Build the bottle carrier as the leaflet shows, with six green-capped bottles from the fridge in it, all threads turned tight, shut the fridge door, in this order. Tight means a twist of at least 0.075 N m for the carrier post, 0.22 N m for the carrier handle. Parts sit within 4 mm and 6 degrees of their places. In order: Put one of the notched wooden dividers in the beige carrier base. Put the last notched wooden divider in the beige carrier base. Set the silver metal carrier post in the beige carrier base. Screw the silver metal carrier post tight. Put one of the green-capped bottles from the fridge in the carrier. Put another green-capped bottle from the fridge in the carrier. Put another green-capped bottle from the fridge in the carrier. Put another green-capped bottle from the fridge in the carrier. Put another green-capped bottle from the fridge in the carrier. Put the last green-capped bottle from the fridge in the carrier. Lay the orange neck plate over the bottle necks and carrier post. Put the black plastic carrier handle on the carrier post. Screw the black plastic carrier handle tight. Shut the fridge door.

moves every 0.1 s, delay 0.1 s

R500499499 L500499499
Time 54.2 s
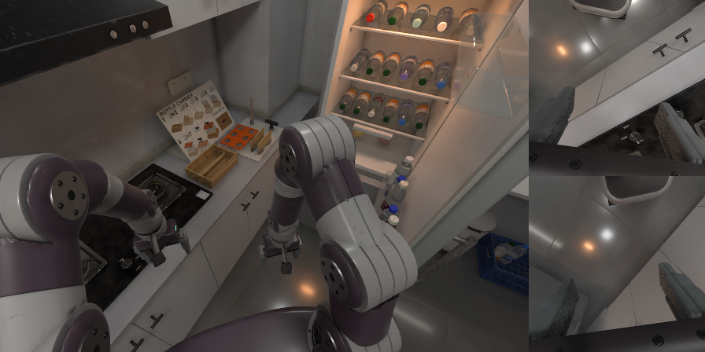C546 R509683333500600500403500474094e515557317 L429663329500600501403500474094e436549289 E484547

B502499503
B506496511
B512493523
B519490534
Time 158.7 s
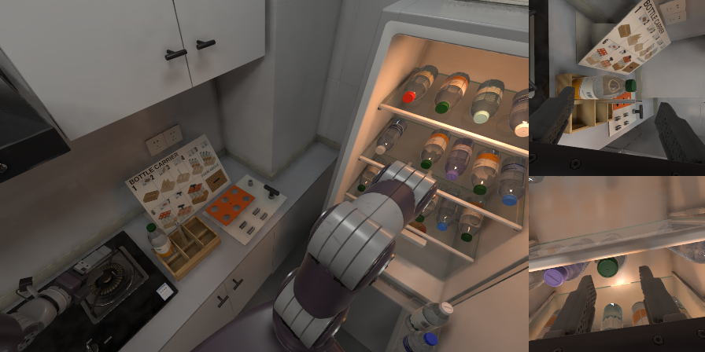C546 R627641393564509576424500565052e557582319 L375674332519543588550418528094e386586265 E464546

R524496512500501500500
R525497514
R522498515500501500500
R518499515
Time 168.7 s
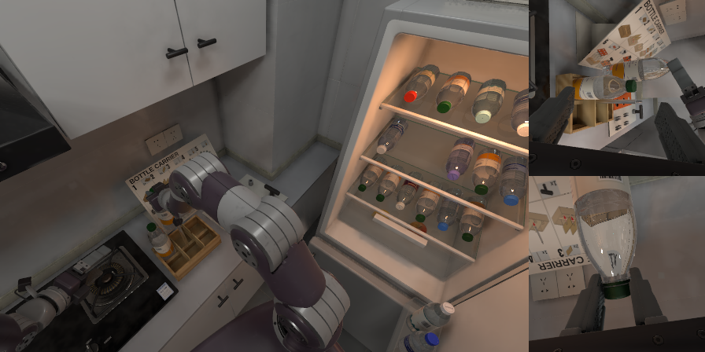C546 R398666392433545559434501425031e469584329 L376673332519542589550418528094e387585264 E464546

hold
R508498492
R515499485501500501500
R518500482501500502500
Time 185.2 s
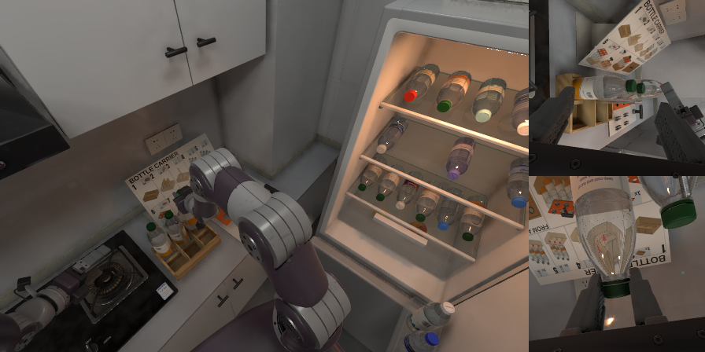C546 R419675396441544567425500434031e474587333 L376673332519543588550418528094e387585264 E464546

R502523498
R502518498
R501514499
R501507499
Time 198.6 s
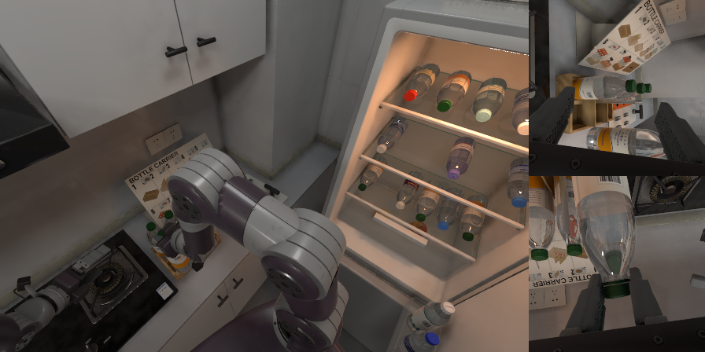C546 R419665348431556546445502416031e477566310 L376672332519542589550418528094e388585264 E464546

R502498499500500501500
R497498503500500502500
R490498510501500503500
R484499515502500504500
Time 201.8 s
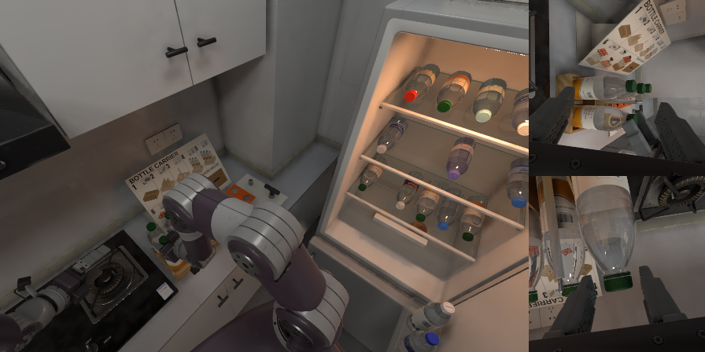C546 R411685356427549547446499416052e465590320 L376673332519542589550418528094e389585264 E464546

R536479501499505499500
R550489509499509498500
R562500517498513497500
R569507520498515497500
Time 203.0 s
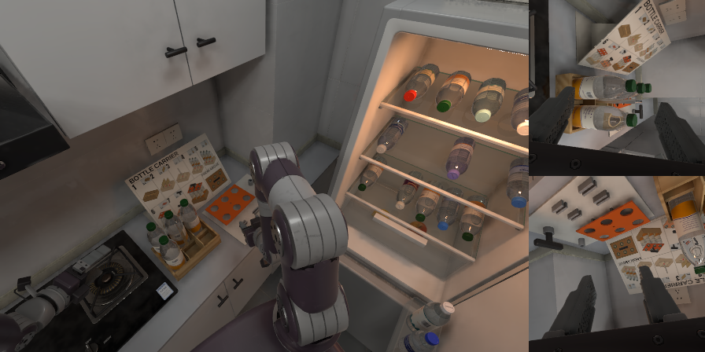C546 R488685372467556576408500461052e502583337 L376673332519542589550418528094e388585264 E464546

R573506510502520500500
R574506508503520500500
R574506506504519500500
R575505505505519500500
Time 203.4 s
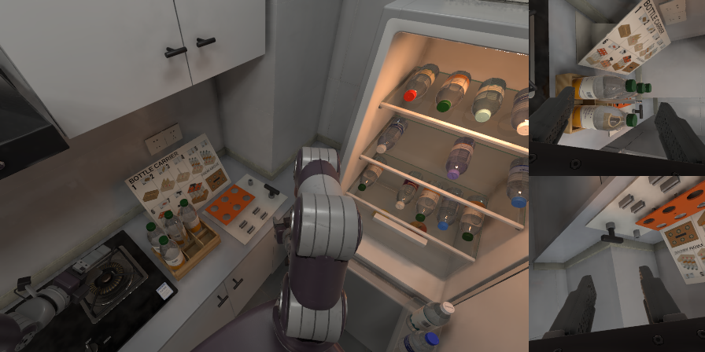C546 R519688376490553584401500488052e524588340 L376673332519542588550418528094e388585264 E464546

R575505504506519500500
R574505503506519499500
R574504501507519498500
R574504500507518498500
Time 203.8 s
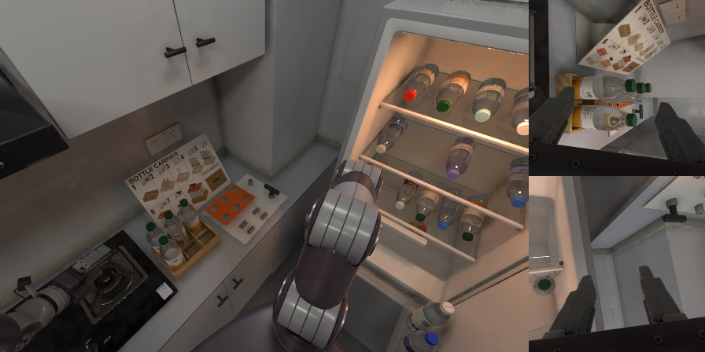C546 R550690378513546588401500514052e546594336 L376673332519542588550418528094e388585264 E464546

R574504499508517498500
R574503498508516497500
R574502496508516497500
R574502495508516496500
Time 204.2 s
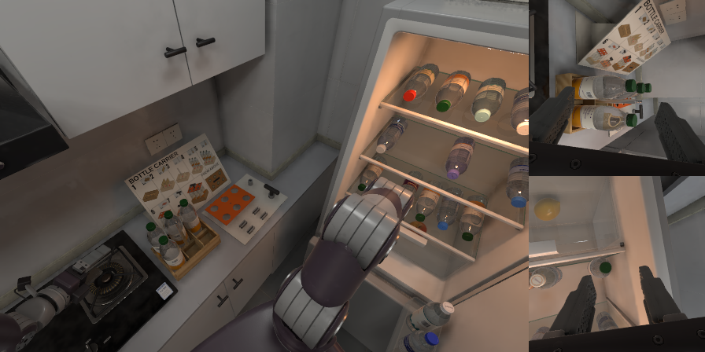C546 R581692378535534587407500537052e561602329 L375673332519543588550418528094e387586264 E464546

R573502495508515495500
R572501494508515495500
R572501493508515495500
R566501493507513495500
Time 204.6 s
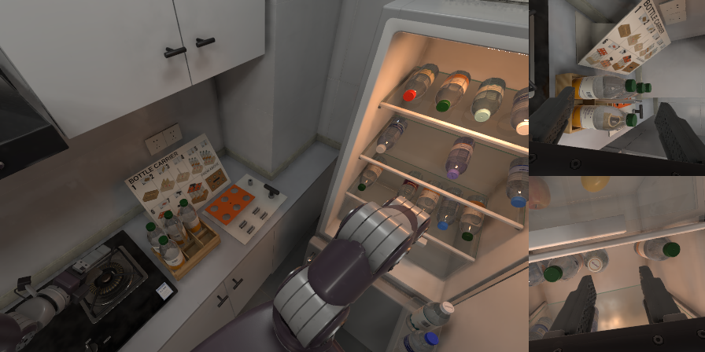C546 R612693376554521581417500556052e571611323 L375673332519543588550418528094e387585264 E464546

R557500493506512495500
R544499494505509496500
R531499495504507497500
R517500496
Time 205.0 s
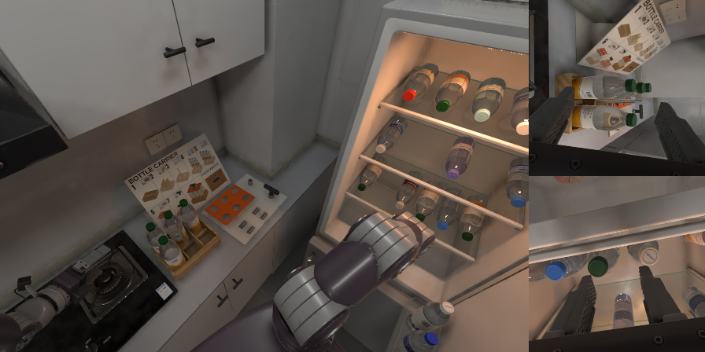C546 R634693374566510574426500567052e576621320 L375672332519543588550418528094e387585264 E464546

R506500497
R501499498500501500500
hold
R500499499
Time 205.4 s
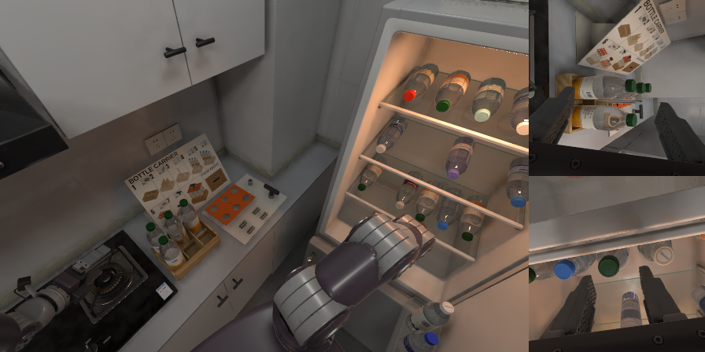C546 R638693374569508572427500569052e577623320 L375673332519543588550418528094e387585264 E464546

R508500502
R517502505500501500500
R521503510
R521502514
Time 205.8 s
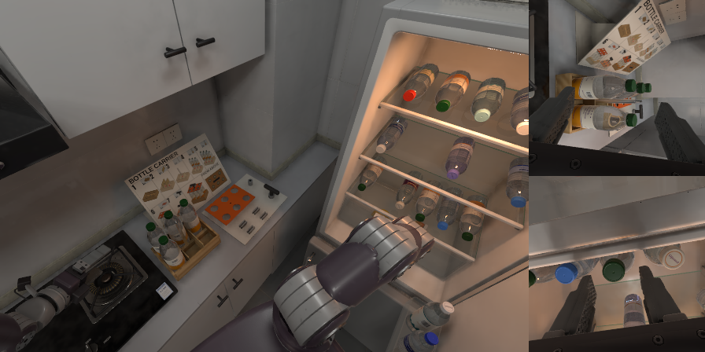C546 R642694376569508572428500569052e578625320 L375673332519543588550418528094e387585264 E464546

R518501515499501500500
R514500514
R508499508
R503498502
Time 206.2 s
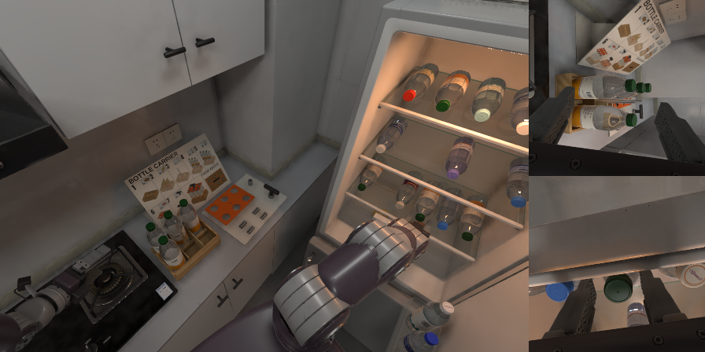C546 R650695382570509571428500570052e578630322 L375673332519543588550418528094e387585264 E464546

hold
R500498499500500500460
R500499499500500500460
R500499499500500500460
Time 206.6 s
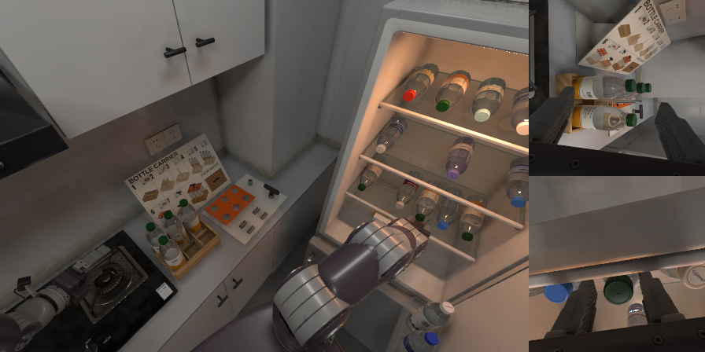C546 R650695382570509571429500570034e578631322 L375673332519543588550418528094e387585264 E464546

R500499499500500500490
R500499499501500500490
R500499499501500500490
hold
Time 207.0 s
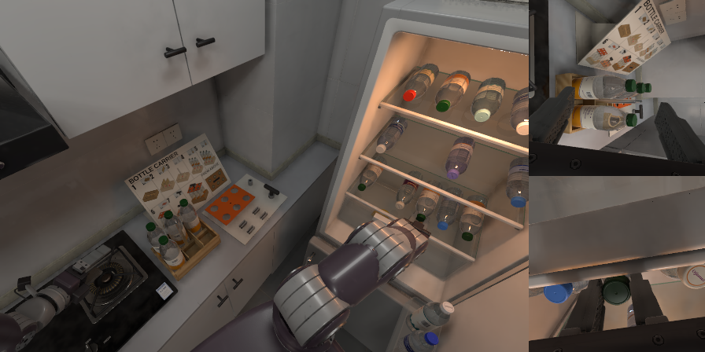C546 R650695382569509571428500570031e579631322 L375673332519543588550418528094e387585264 E464546

hold
hold
hold
R496489495500501500500
R492478491499501501500
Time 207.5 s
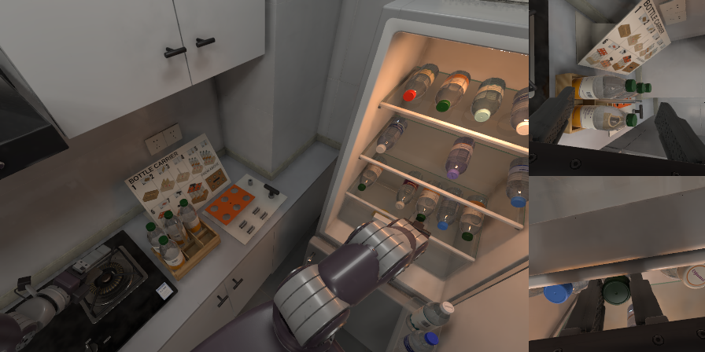C546 R650695382569509571428500570031e579631322 L375673332519543588550418528094e387585264 E464546

R489466487500502500500
R487460485500502500500
R487458485500502500500
R487458485
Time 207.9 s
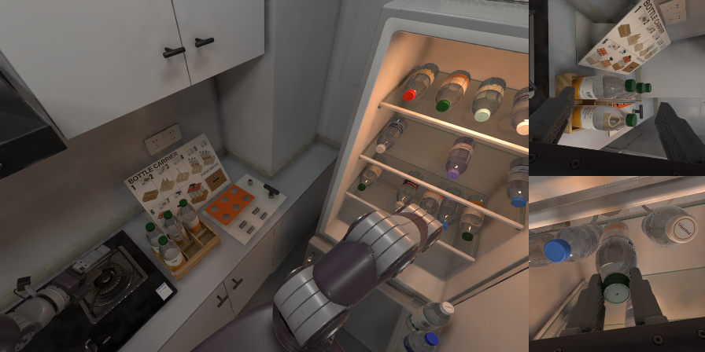C546 R645682377571512570430500571031e577615321 L375673332519543588550418528094e387586264 E464546

R488459486501502499500
R488459486501502499500
R488459485500502500500
R487459485500502500500
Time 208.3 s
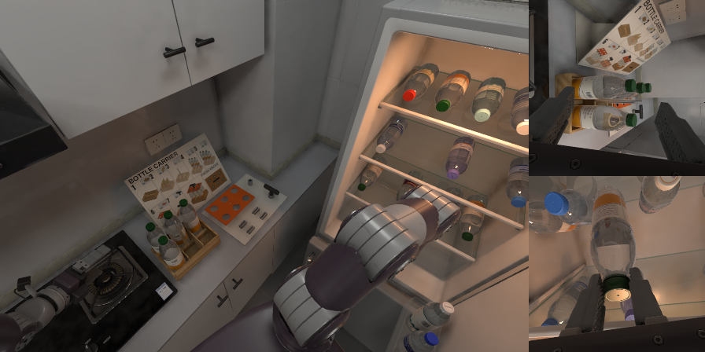C546 R639666371572514568432500573031e573596318 L375672332519543588550418529094e387585264 E464546

R486459484501502500500
R484462482500503500500
R482467478500506500500
R480473476500508500500
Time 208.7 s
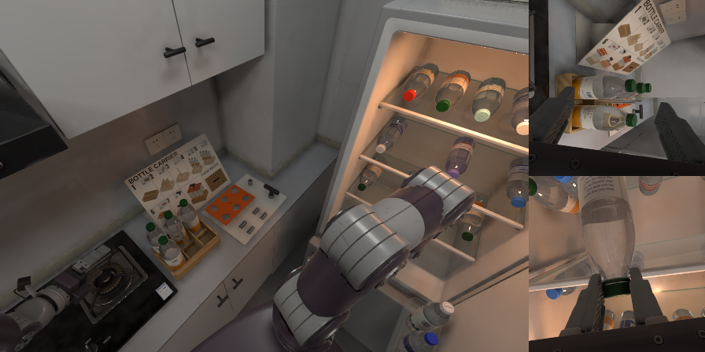C546 R632651364575517564435500576031e566579313 L375673332519543588550418528094e387585264 E464546

R482479480500508500500
R487484485500506500500
R493490492
hold
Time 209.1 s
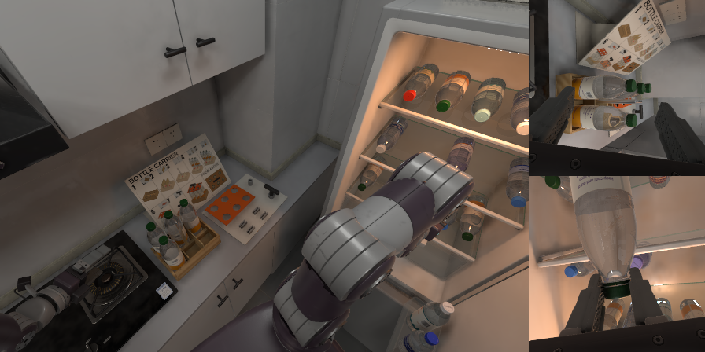C546 R626644356581520556443500582031e558569310 L376673332519543588550418528094e388585264 E464546

R501496499501500499500
hold
hold
hold
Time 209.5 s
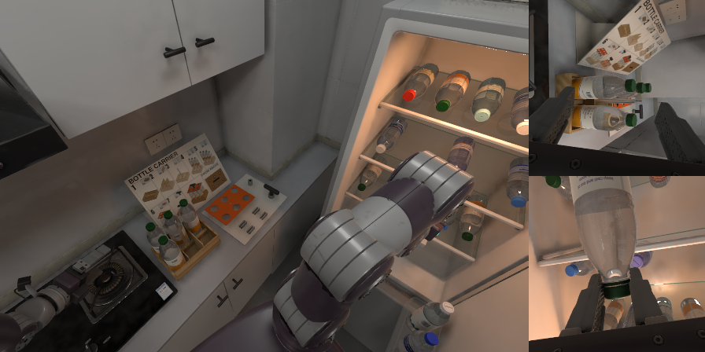C546 R626644356581520556443500582031e557568310 L375672332519543588550418529094e387585264 E464546

hold
R498497498
R498497497501500499500
R498497497
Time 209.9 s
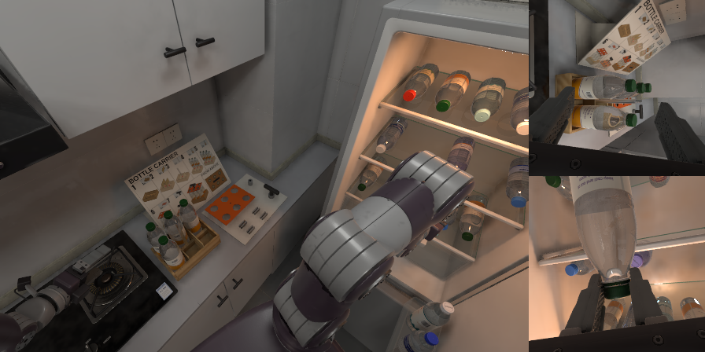C546 R625644356581520556443500582031e557568310 L375673332519543588550418528094e387585264 E464546

hold
hold
R487499501500497500500
R472501504498494502500
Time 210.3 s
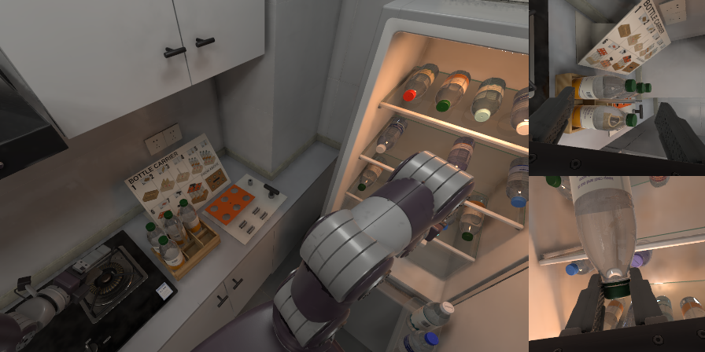C546 R625643356580519556443500582031e557568310 L375673332519543588550418528094e387585264 E464546

R459503507497492504500
R450504508496490505500
R445506509495488505500
R443506509494487505500
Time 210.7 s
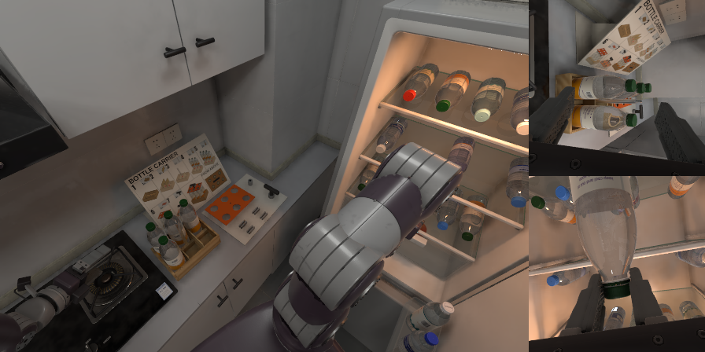C546 R606646360571529565433500574031e550564309 L375673332519543588550418529094e387585264 E464546

R443506508494486504500
R443506508495486504500
R442506507495485504500
R442506506494485503500
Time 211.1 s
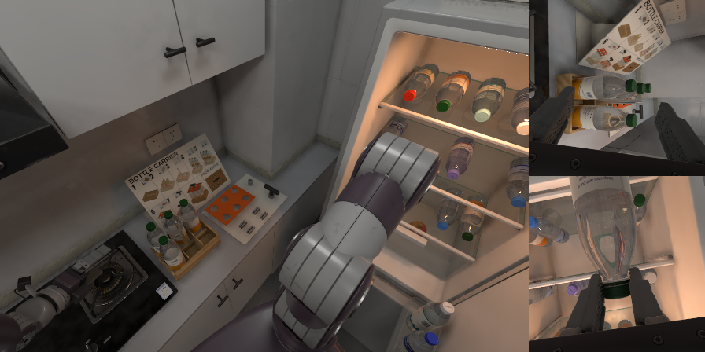C546 R582649364554540574419500559031e541559310 L375673332519543588550418529094e387585264 E464546

R442506505494485503500
R442506505494484503500
R442505505494483502500
R441505504495483501500
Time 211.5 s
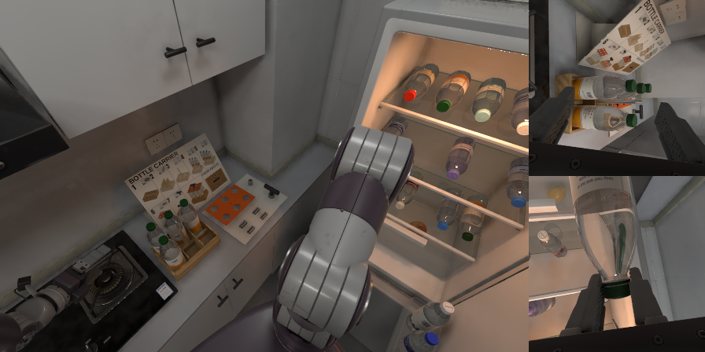C546 R557652367535549580408501540031e533556310 L376673332519543588550418529094e388585264 E464546

R441505502495483501500
R442505501495482501500
R442504501496482501500
R441504500497482500500
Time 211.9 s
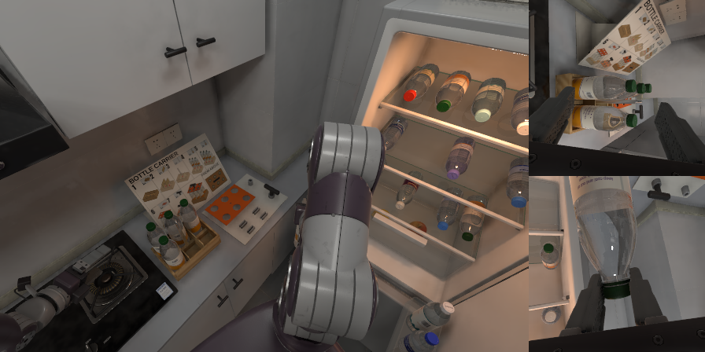C546 R532655370514555582401501516031e524555311 L376673332519543588550418529094e388585264 E464546

R441505498497481499500
R442505498497481500500
R442504497498482500500
R442504496499482500500
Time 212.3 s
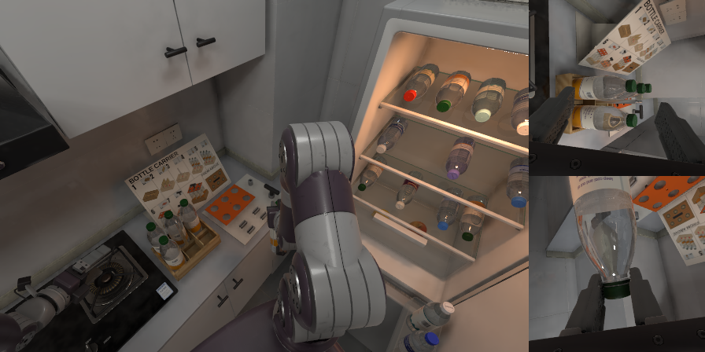C546 R507658370492559581401501490031e514555313 L376673332519543588550418529094e388585264 E464546

R442504495500482500500
R442504494501482500500
R443504493501482500500
R443504493501483500500
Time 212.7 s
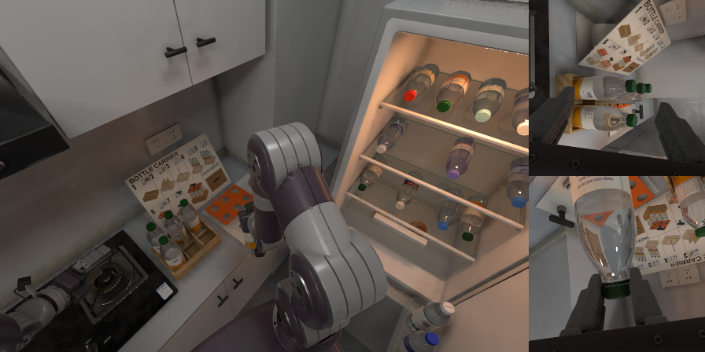C546 R482660369472558577406501465031e504558315 L376673332519543588550418529094e388585264 E464546

R443503492502483500500
R443503492503483501500
R444503491503484502500
R445503491503485502500
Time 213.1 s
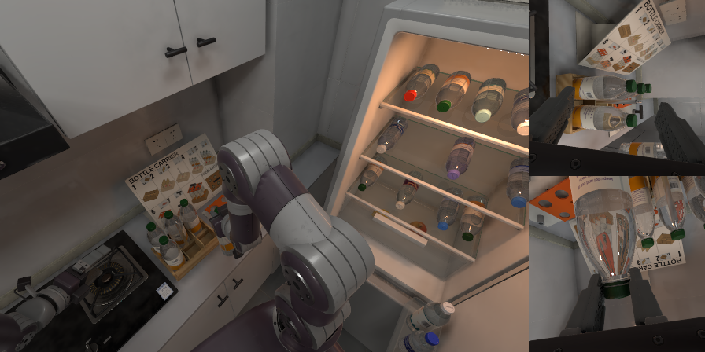C546 R457663367454555570417501444031e494562316 L376673332519543588550418529094e388585264 E464546

R447502491503486502500
R452502491503487502500
R463501492502489502500
R475500494502492502500
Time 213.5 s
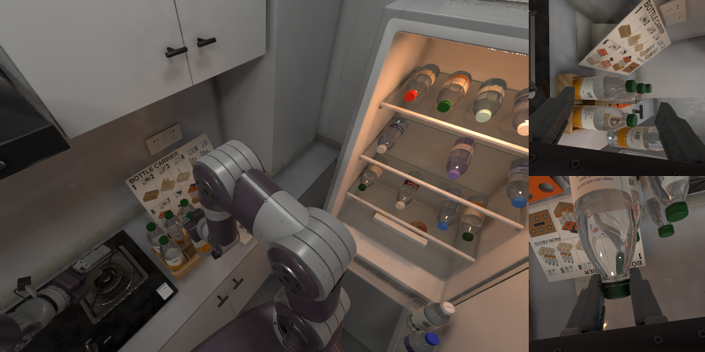C546 R435665364439550561430501429031e484568316 L376673332519543588550418529094e388585264 E464546

R489498497
R498498498
R501498499
hold
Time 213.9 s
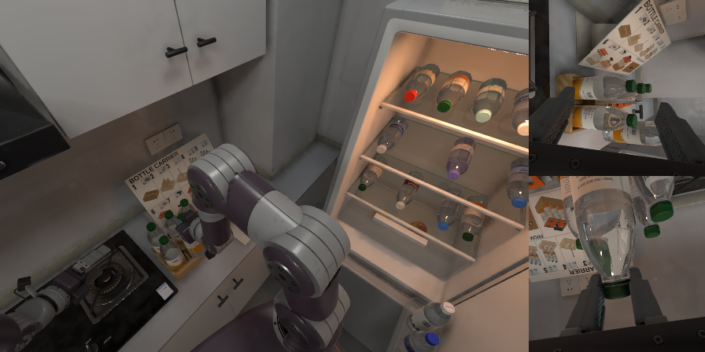C546 R430665363436549559433502426031e481569316 L376673332519542589550418528094e388585264 E464546

hold
hold
R502499499
R503499500500500501500
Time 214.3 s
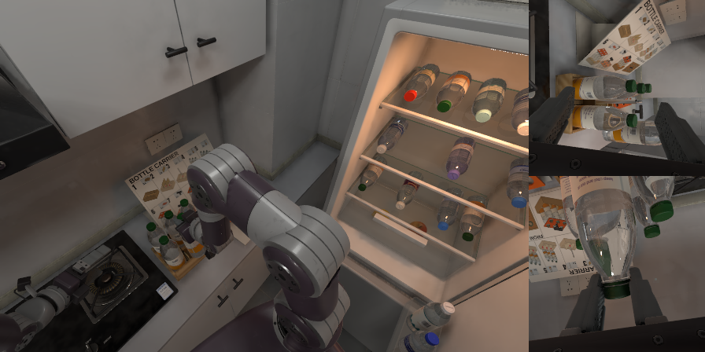C546 R430665363436549559433502426031e481570316 L376673332519542588550418528094e388585264 E464546

hold
hold
R502498499
hold
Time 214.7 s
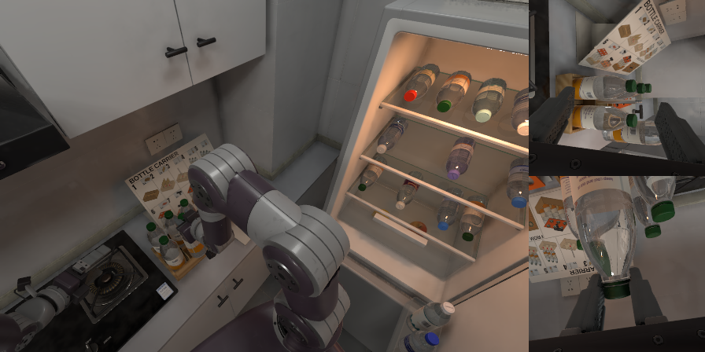C546 R431665363435549559433501426031e481570317 L376673332519542588550418528094e388585264 E464546

R499498500
R492499506501500502500
R485500511502500504500
R482502513503500504500
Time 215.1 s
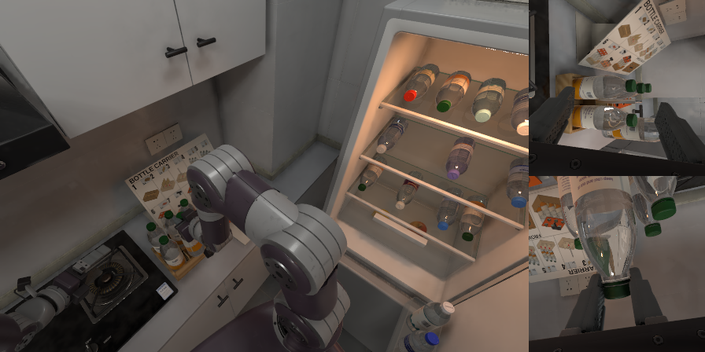C546 R428666366434547559433500426031e480571318 L376673332519542589550418528094e388585264 E464546

R485508511502500503500
R492516506501500502500
R499523501
R502527499
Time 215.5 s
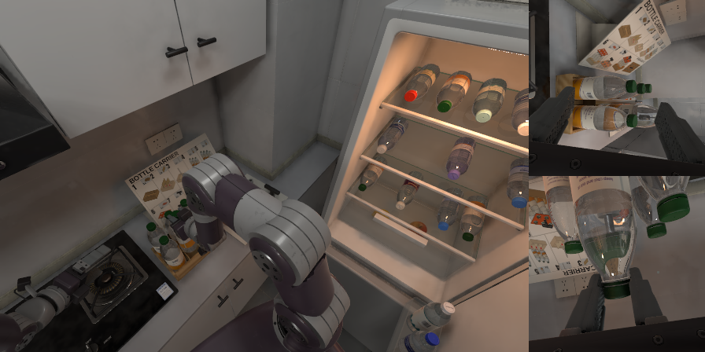C546 R422672370433543560433500426031e476579321 L376673332519543588550418528094e389585264 E464546

R502526498
R501524499
R501521499
R502516498
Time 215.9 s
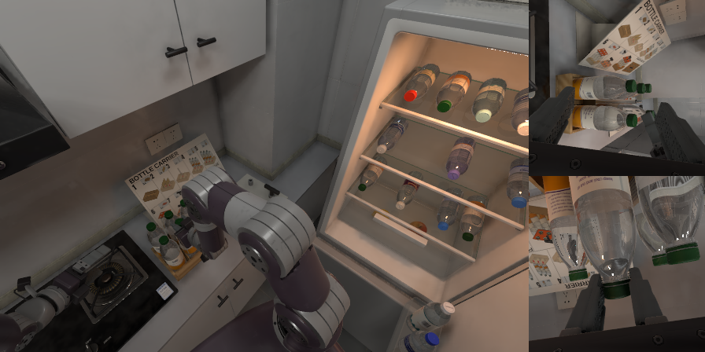C546 R422684370433543560433500426031e472590324 L376673332519543588550418529094e388585264 E464546

R503511498
hold
R501499499
hold
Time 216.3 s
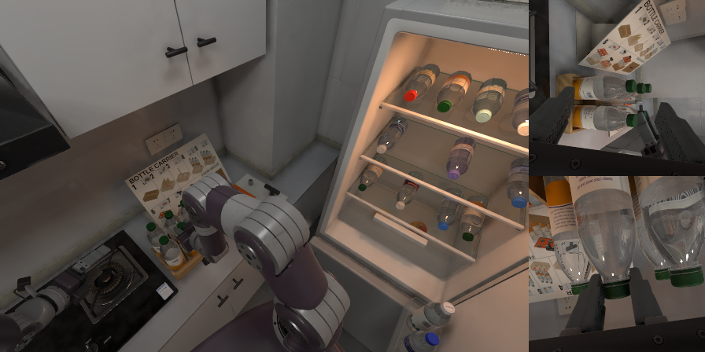C546 R423688369433543560433500426031e471595325 L376673332519542589550418528094e388585264 E464546

hold
R501499500500500500521
hold
R502500499
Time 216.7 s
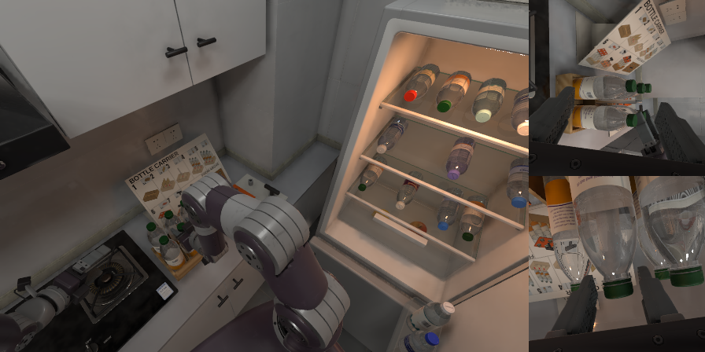C546 R422688370433543560433500426052e471595326 L376673332519542589550418528094e388585264 E464546

hold
R503497498
R506487495
R513478494
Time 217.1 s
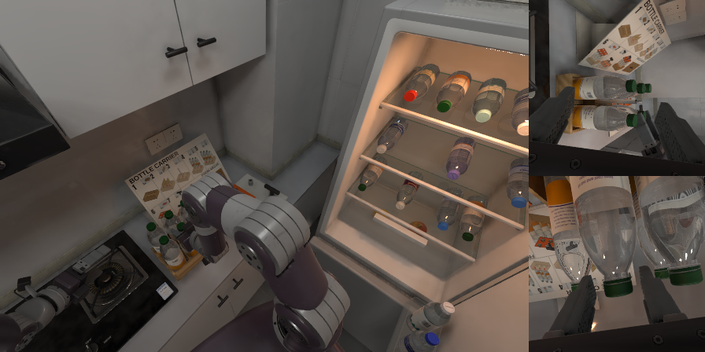C546 R423687369433544560433500426052e471594325 L376673332519542588550418528094e388585264 E464546

R524475495500503500500
R537480498500506500500
R552491505499509499500
R562501511498512499500
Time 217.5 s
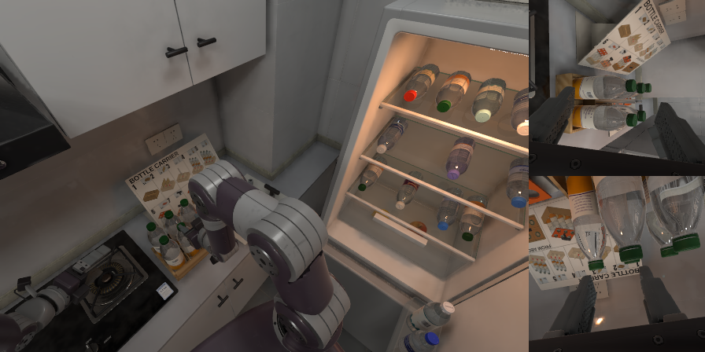C546 R435678368437544564429500430052e477585324 L376673332519542589550418528094e388585264 E464546

R567506513498514499500
R568507513499515499500
R569507512500516499500
R569507511500516499500
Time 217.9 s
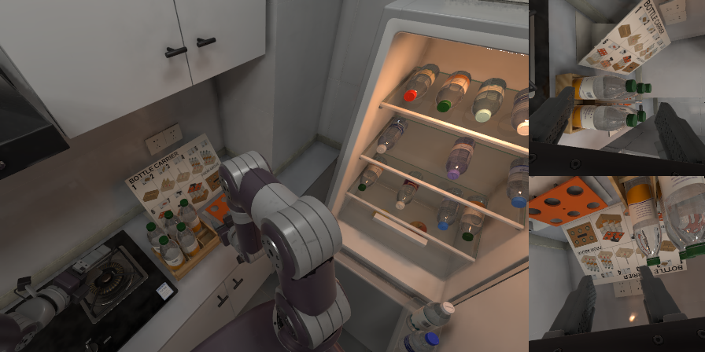C546 R463681373451547574416500445052e489584330 L376673332519542588550418528094e388585264 E464546

R569507510500516500500
R569507509500517500500
R569507509501518500500
R570507508502518500500
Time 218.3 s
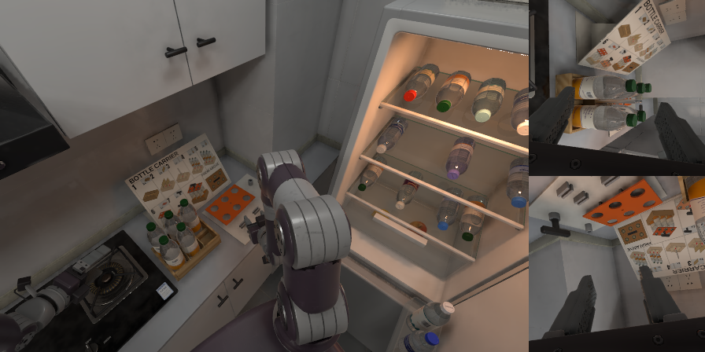C546 R492684377470547583406500466052e506588337 L376673332519542589550418528094e388585264 E464546

R570507506502518500500
R570507504503518500500e549515507 Le501500500
R570507504504518500500
R570507504505518500500
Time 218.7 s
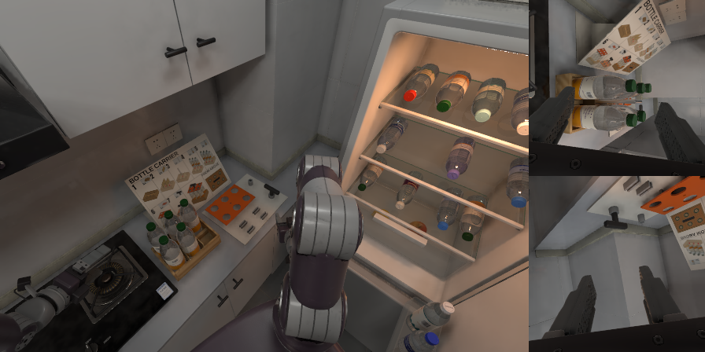C546 R521687379492544590400500491052e526593340 L376672332519542589550418528094e388585264 E464546

R570506505506518500500
R570505505506517499500
R570505507507517499500
R569505511507517498500
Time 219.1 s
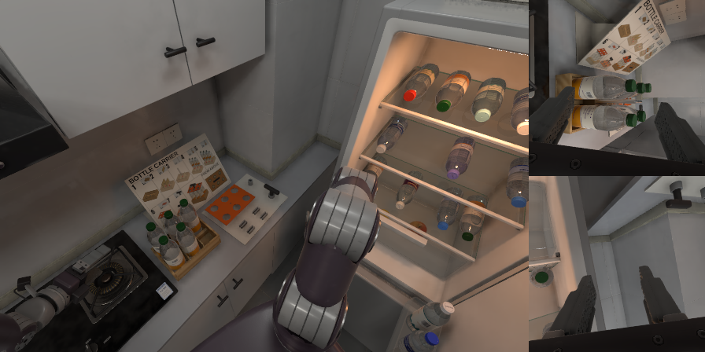C546 R551690382514536592401500515052e545600336 L376672332519542588550418528094e388585264 E464546

R567505516508517497500
R564504523509516497500
R558504531509516497500
R549503537508515496500
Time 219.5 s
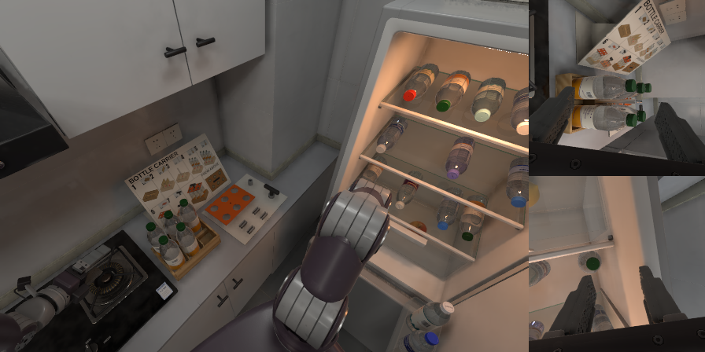C546 R579692391537523590407500538052e555609335 L375672332519543588550418528094e388585264 E464546

R537501539508512496500
R526500535507510497500
R517500527505507498500
R511499518503505498500
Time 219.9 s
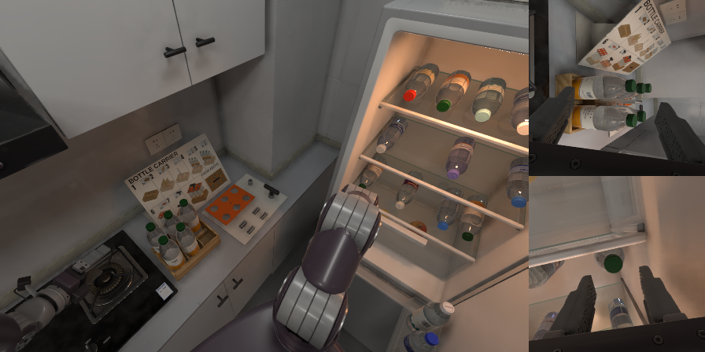C546 R593694406552511585415499552052e554620341 L375673332519543588550418529094e388585264 E464546

hold
R501498501
hold
hold
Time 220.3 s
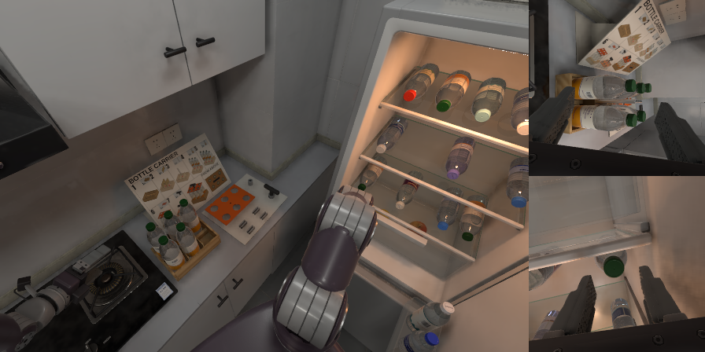C546 R596694410554509583416500555052e552623343 L376672332519543588550418528094e388585264 E464546

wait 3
R499499498
hold
hold
R507499506500501500500
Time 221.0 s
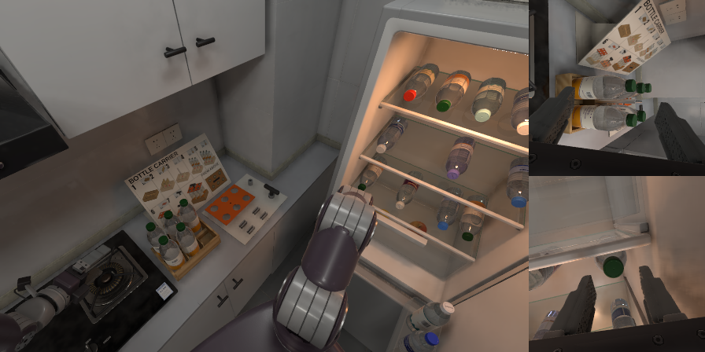C546 R595694410554509583416500555052e552623343 L376673332519543588550418528094e388585264 E464546

R514500515500502500500
R516501519500502500500
R515500519
R514500517
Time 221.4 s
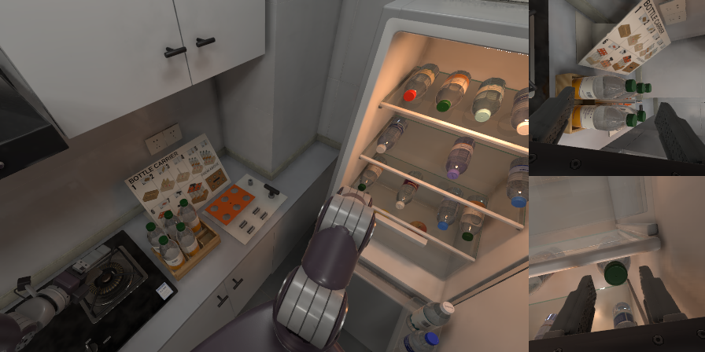C546 R600694415556509582417500556052e553626344 L376672332519543588550418528094e388585264 E464546

R511500514
R506499508
hold
hold
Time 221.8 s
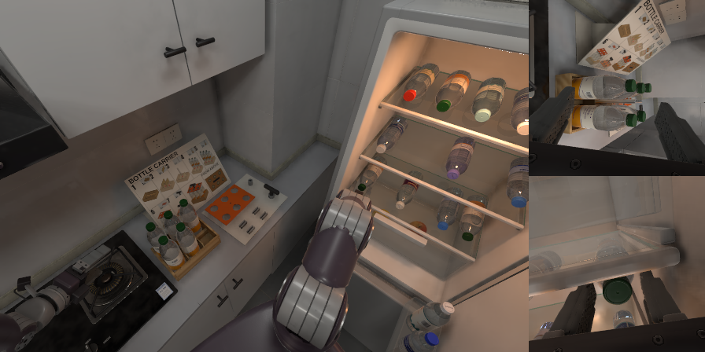C546 R605695422556509582418500557052e554630345 L375672332519543588550418528094e388585264 E464546

R499499498500500500460
R500499499500500500460
R500499499500500500463
hold
